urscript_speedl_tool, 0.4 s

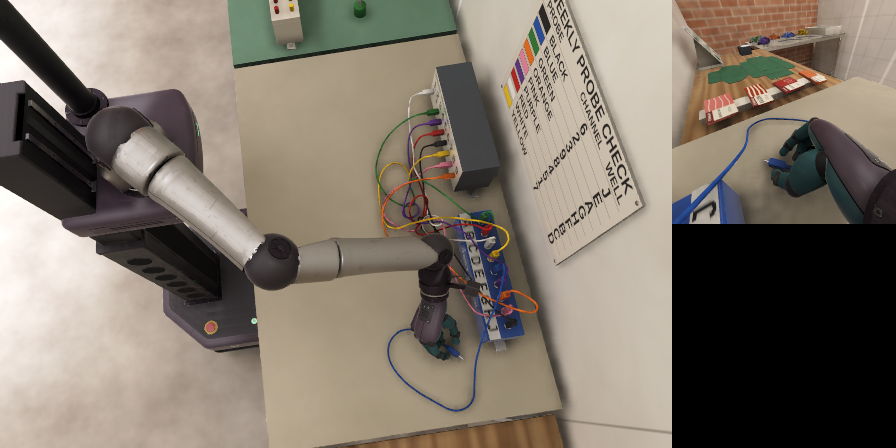R 193 1145 102, 50 77 -40, -62 0 -79, 12, tips 15 27 124, 15 66 126, 6 44 75, -10 40 66, -21 39 60. Base. Camera 1168, -5 94 33, 100 5 0

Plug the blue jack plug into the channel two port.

speedl(in_tool([-0.007, 0.000, 0.009, 0.00, 0.00, 0.00]), a=5)
rq_move(223)
set_thumb([0.000, 0.000, 0.000])
set_index([0.000, 0.000, 0.000])
set_middle([0.000, 0.000, 0.000])
set_ring([0.000, 0.000, 0.000])
set_little([0.000, 0.000, 0.000])
set_base([0.000, 0.000, 0.000])
